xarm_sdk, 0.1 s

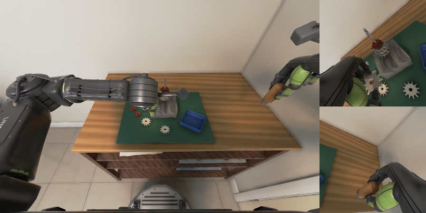R 370 -360 1110, 0 1 -100, 91 -41 0, 20, tips 15 28 124, 23 65 126, 6 61 124, -10 43 56, -22 42 51. L 424 25 968, 4 0 -100, -100 -3 -4, 25, tips 16 -20 107, 16 -74 107, 6 -45 63, -10 -43 56, -22 -42 51. Base. Head 0 49. Camera 100 -2 1349, 66 0 -75, 0 -100 0
right.set_servo_cartesian([369.8, -359.7, 1109.8, 180.0, -0.6, 66.0])
right.set_gripper_position(173)
right.move_thumb(14.8, 28.3, 124.4)
right.move_index(23.3, 65.1, 125.8)
right.move_middle(5.9, 60.6, 123.8)
right.move_ring(-9.8, 43.2, 55.7)
right.move_little(-22.3, 42.0, 50.6)
left.set_servo_cartesian([424.0, 24.7, 967.8, -177.9, 0.1, -88.4])
left.set_gripper_position(217)
left.move_thumb(16.3, -20.1, 106.7)
left.move_index(16.5, -74.1, 107.4)
left.move_middle(6.1, -45.1, 62.6)
left.move_ring(-10.4, -43.4, 55.5)
left.move_little(-22.1, -42.0, 50.8)
base.move(0.0, 0.0, 0.0)
head.move(-0.1, 48.6)

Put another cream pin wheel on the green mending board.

right.set_servo_cartesian([369.6, -359.7, 1110.0, 180.0, -0.6, 66.0])
right.set_gripper_position(38)
right.move_thumb(16.8, 50.3, 117.4)
right.move_index(21.3, 48.3, 119.7)
right.move_middle(6.1, 53.4, 120.7)
right.move_ring(-9.9, 43.4, 55.6)
right.move_little(-22.1, 42.0, 50.5)
left.set_servo_cartesian([407.5, 30.8, 917.8, -178.1, 0.2, -89.4])
left.set_gripper_position(84)
left.move_thumb(16.5, -25.4, 105.5)
left.move_index(17.3, -68.4, 105.7)
left.move_middle(6.2, -44.7, 63.2)
left.move_ring(-10.6, -43.7, 55.3)
left.move_little(-21.7, -42.0, 50.8)
base.move(0.0, -0.1, 0.0)
head.move(0.0, 48.6)
